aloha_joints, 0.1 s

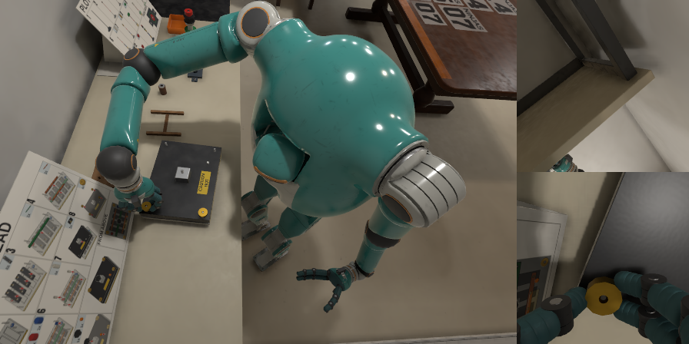R joints 66 44 -57 102 -112 94 76, 447 -128 823, 0 0 -100, -98 19 0, 17, tips 0 -19 145, 12 16 146, -12 14 146. L joints -11 4 36 25 -42 104 -107, 102 323 610, 97 -19 14, 7 81 58, 126, tips 0 75 145, 12 -74 147, -12 -74 147. Torso joints 469. Base. Camera 398 233 1544, -35 -36 -86, -84 53 12
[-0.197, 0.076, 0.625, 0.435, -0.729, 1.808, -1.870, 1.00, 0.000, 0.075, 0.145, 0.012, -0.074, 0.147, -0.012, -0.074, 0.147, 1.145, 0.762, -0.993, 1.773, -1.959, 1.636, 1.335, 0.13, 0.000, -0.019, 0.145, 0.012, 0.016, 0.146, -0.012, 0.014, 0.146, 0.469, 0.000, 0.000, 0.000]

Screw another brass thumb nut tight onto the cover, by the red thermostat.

[-0.197, 0.076, 0.625, 0.434, -0.729, 1.808, -1.871, 1.00, 0.000, 0.075, 0.145, 0.012, -0.074, 0.147, -0.012, -0.074, 0.147, 1.103, 0.739, -0.931, 1.777, -1.996, 1.685, 1.813, 0.02, 0.000, -0.011, 0.142, 0.012, 0.012, 0.144, -0.012, 0.012, 0.145, 0.469, 0.000, 0.000, 0.000]
